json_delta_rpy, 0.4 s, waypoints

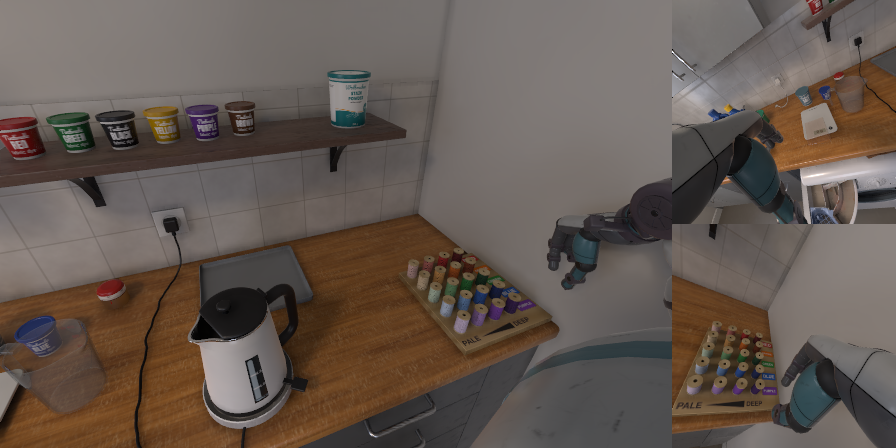R 207 -727 214, 1 -1 -100, 70 -72 2, 19, tips 21 31 153, 23 85 155, 8 54 93. L 447 455 326, 0 0 -100, -100 0 0, 119, tips 21 14 152, 30 -130 154, 6 -130 154. Base. Head -39 32. Camera 119 -57 631, 66 -54 -52, -64 -77 0

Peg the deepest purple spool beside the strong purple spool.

{"right": {"position": {"x": -7.7, "y": 3.8, "z": 10.0}, "rotation": {"roll": 0.6, "pitch": 0.8, "yaw": 0.0}, "thumb": {"thumb_x": -0.2, "thumb_y": 0.1, "thumb_z": 0.0}, "index": {"index_x": 0.4, "index_y": 0.1, "index_z": 0.0}, "middle": {"middle_x": -0.1, "middle_y": 0.1, "middle_z": 0.2}}, "left": {"position": {"x": -0.1, "y": 0.0, "z": 0.1}}}
